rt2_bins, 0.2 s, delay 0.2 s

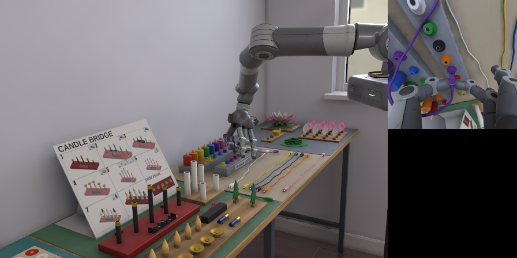R 471 -441 76, 24 16 -96, -43 90 4, 5, tips 0 -16 157, 30 96 176, 0 13 159, -30 95 176. Base. Camera 798 1182 570, -9 -97 -23, -99 10 -4

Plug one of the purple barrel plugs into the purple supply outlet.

0 128 128 124 128 128 128 255 128 128 128 128 128 128 128 128 128 128 128 128 128 128 128
